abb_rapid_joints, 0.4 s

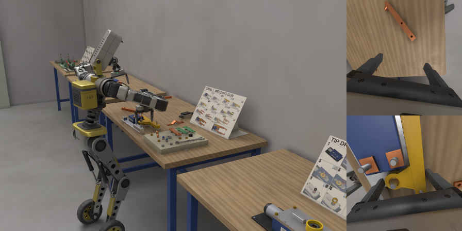R joints 67 43 -82 127 -108 93 0, 324 -125 888, 1 1 -100, 99 -13 1, 110. L joints 101 78 -87 100 -80 90 -105, 434 383 1059, 19 -17 -97, -76 60 -26, 110. Torso joints 420. Base. Camera -953 -2074 1664, 59 75 -30, 78 -62 0
T_ROB_R: MoveAbsJ [67.3,42.6,-82.5,126.5,-108.4,92.9,-0.1], vmax, fine, tool0;
T_ROB_R: g_MoveTo 110.0;
T_ROB_L: MoveAbsJ [101.2,78.1,-86.5,100.2,-80.1,89.7,-105.1], vmax, fine, tool0;
T_ROB_L: g_MoveTo 110.0;
Set_torso [420.2];
Set_base [0.0,0.0,0.0];

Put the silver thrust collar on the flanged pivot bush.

T_ROB_R: MoveAbsJ [74.1,44.5,-75.4,129.7,-97.1,99.1,1.7], vmax, fine, tool0;
T_ROB_L: MoveAbsJ [101.3,78.0,-86.5,100.3,-80.1,89.8,-105.0], vmax, fine, tool0;
Set_base [-0.1,0.0,0.0];
